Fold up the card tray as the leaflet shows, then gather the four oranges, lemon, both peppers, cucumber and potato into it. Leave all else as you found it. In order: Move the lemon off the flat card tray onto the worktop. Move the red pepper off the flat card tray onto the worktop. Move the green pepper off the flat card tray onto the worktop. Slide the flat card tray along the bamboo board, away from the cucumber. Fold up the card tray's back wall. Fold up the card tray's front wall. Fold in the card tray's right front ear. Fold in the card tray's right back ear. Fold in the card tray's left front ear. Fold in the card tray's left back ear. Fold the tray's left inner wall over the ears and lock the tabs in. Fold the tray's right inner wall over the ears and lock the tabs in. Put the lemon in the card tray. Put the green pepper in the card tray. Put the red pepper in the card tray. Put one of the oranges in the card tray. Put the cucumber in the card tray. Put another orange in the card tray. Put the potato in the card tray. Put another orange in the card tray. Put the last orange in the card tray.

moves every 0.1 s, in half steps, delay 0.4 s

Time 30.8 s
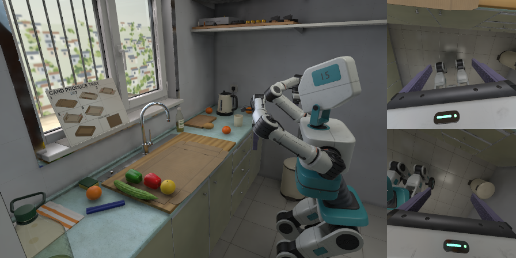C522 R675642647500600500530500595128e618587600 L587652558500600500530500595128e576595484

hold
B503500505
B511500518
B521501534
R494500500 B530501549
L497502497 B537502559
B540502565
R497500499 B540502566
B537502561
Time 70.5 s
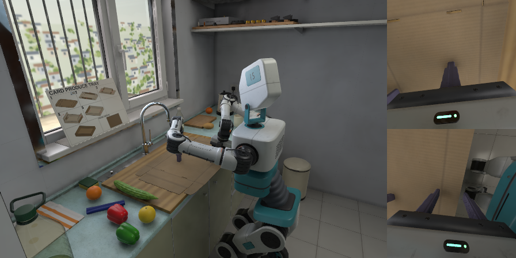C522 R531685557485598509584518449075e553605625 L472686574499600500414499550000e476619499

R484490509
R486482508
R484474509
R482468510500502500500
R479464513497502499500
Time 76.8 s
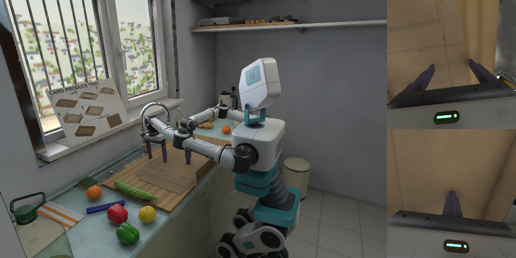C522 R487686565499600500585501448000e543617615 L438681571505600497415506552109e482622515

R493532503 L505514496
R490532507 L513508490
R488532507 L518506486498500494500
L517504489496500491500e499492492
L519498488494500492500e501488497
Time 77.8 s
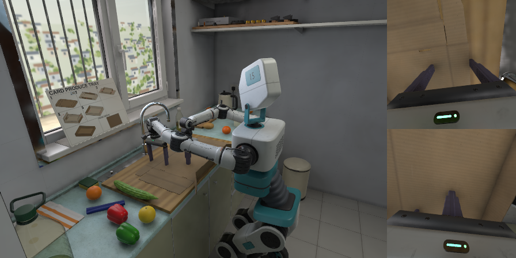C522 R487686565502600499585498448000e542618615 L440685570504600498415504552113e479623509

L531478480
L530484479
L525496483
hold
hold
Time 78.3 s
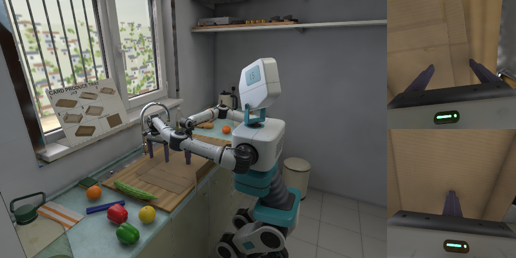C522 R487686565502600499585498448000e542618614 L442679569503600499415503552114e478620506

hold
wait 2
R493532503 L489520505494500492500
R496532502 L465526519496500495500
R498532501 L464540522500500500500
L482552510502500506500
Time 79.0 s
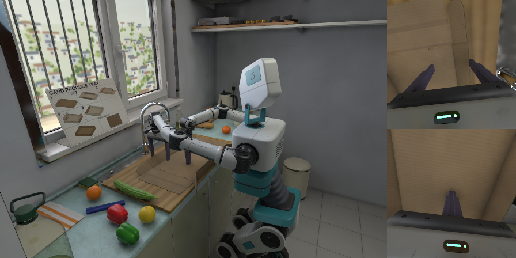C522 R487686565501600499585498448000e542618614 L443675568503600499415503552113e477618504

L504546494503500507500
L520522485502500506500e474496433
L524494485503500501500e485482448
L524472485
R498530501504500505500 L530466483
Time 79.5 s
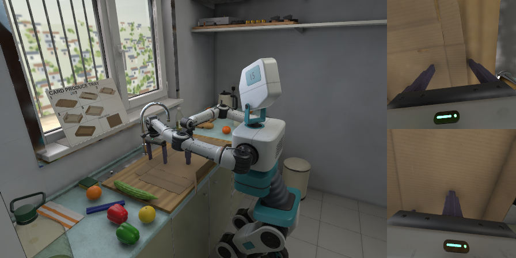C522 R487686565500600500585500448000e543618615 L439685571502600498415502552110e480623511

R498526501507500510500 L535466479
R498526501509500516500 L540470477
R498524501510500519500 L545474472
R498524501512500519500 L550484470
R498524501511500517500 L554496469
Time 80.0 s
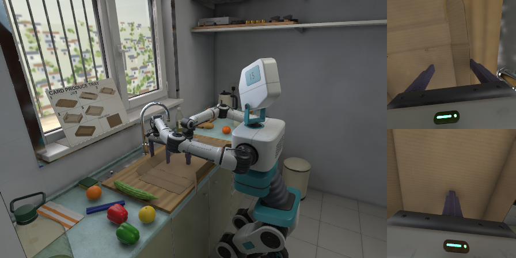C522 R487686565497600502585503448000e543617615 L444679567498600501415498552112e476619499

R498524501511500517500 L554512469
R498522501509500516500 L552528469e494504461
R498522501507498512500 L545542472
R498522501506498508500 L538548477
L533550482
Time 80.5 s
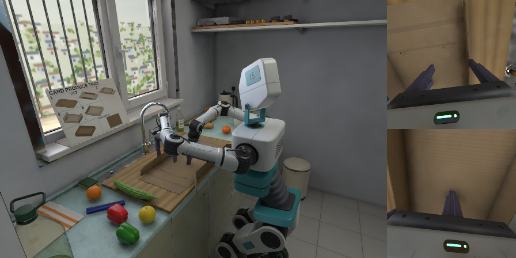C522 R487686565480597512583524449000e545613617 L456675560499600501415498552111e474616488

R498522501500500500500 L531556480
L530552483
hold
L528546484487502479506
hold
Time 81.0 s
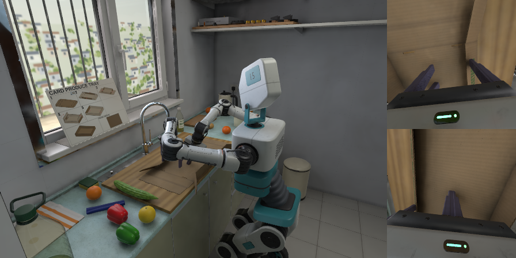C522 R487685565470594518580535451000e545610616 L462680556493600505414491551113e473617479

hold
hold
hold
hold
hold
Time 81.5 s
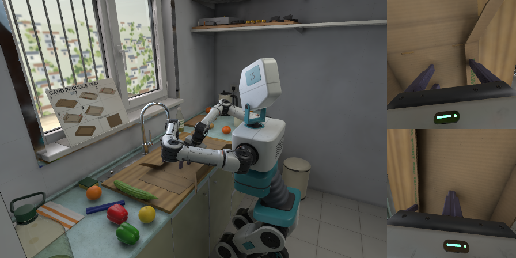C522 R487685565470594518580535451000e545610616 L462682556491599506415489551113e473618477

hold
hold
hold
L502494499
L483462511
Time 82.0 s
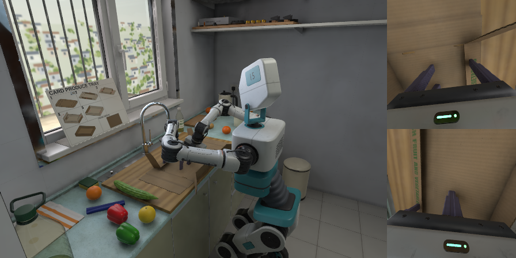C522 R487685565470594518580535451000e545610616 L463683556493600505414492551112e472619478

L462454523
L452462529
R498512501 L453472528
R499500503499498498500 L461472525e511482541
R500484506501492497500 L472462516
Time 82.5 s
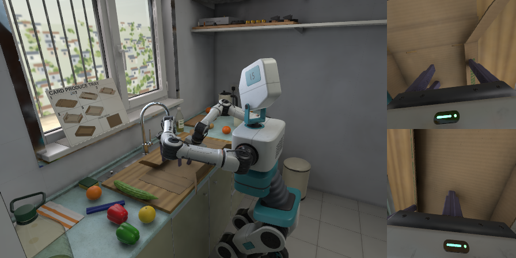C522 R487685565470594518580535451000e545610616 L461677557500600501415499552110e473617482

R504472514501486497500 L482456510499502503491
R508476518500476496500 L482470503500514504500
R511492521501468493500 L475492498499528507481
R510500524502466490500 L470502495499536507500
R510502524502466490500 L468502496499536507478
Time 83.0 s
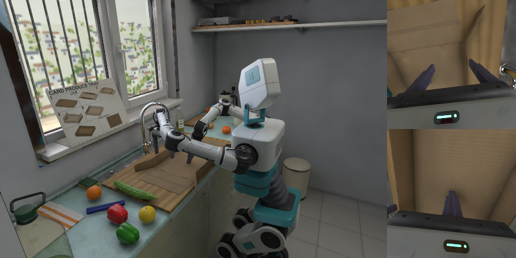C522 R487683566471594517582534454000e546610617 L451668563501600500415501552109e475613493

R513502525503466492500 L470500495498536505500
R513502525503466492500 L471500497498536505490
R511502526502466490500 L471500497499534507500
R511502526502466490500 L469502498499534507490
R512502528502466490500 L468502496499536507500e501496497
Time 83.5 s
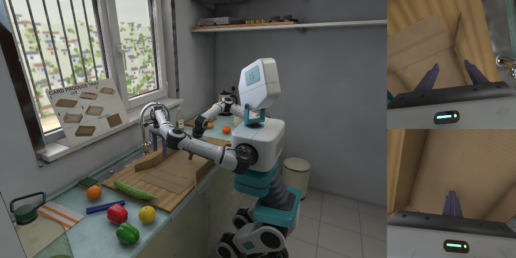C522 R490681572474596510594528482000e551610625 L443665562495600500433497574081e476612495

R514502527501464493500 L471500497499536507491
R513500525501464493500 L470498495499534507500
R513500525502466490500 L471500497499536507490
R511502526502466490500e511500511 L471500497499536507500
R512502528503466492500 L471500497499534507490
